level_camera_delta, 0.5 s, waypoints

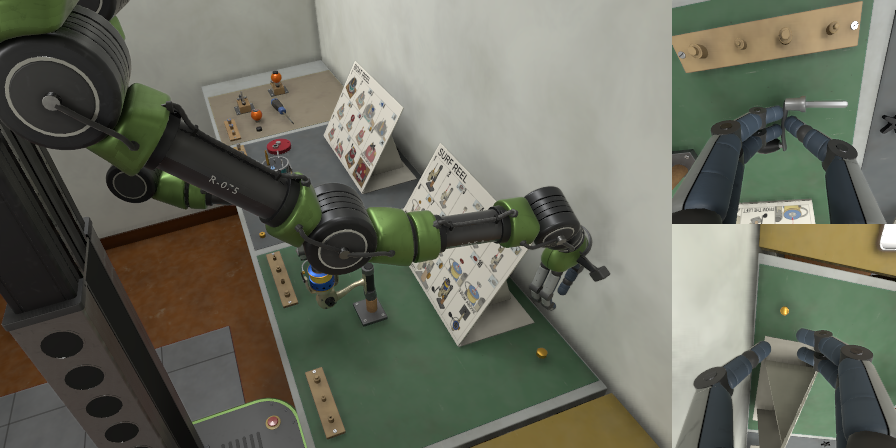R 340 752 674, 0 100 0, -84 0 -55, 28, tips 0 -23 145, 12 22 147, -12 22 147. L -166 888 1001, 1 100 0, -8 1 100, 0, tips 0 9 145, 12 -9 146, -12 -8 147. Base. Camera 1725, -6 62 78, 99 10 0

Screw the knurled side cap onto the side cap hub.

R500543500500500500501t500500500i500500500m500500500 L501499500500500500499t500492497i500507497m500507497 B500500500
